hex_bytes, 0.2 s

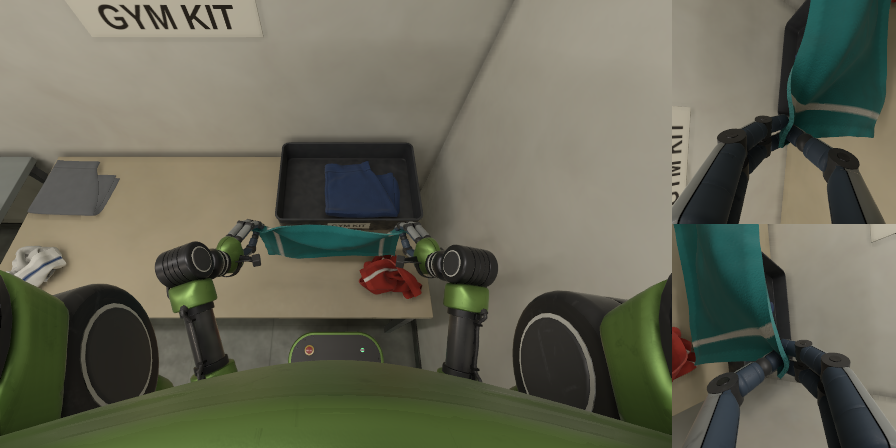R 174 677 315, -33 45 83, 0 -88 48, 0, tips 0 -7 143, 12 2 145, -12 0 145. L -209 674 317, 32 45 83, 0 88 -48, 0, tips 0 8 145, 12 -3 146, -12 -3 147. Base. Head 0 64. Camera 1028, 0 90 44, 100 0 0

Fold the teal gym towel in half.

7FE7FF7F1800800800FEE800800800800800800800800800800800800800800800FFF800800800800800800800800800800800800800800
